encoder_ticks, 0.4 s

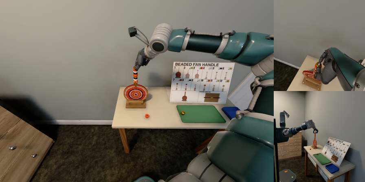R joints -33 118 46 112 85 -56 84, 560 -232 300, 19 39 -90, 89 -45 0, 8, tips 18 29 106, 18 61 108, 7 44 73, -10 40 65, -21 39 59. Torso joints 526. Base. Head -25 42. Camera 128 -40 554, 67 -31 -67, -42 -91 0
1675,3389,2570,3320,3017,1406,3006,8,18,29,106,18,61,108,7,44,73,-10,40,65,-21,39,59,526,0,0,2048,1763,2525

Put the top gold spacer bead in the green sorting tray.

1677,3388,2570,3319,3020,1405,3003,0,18,33,104,19,56,106,7,44,68,-10,40,60,-21,39,55,526,0,0,2048,1764,2526
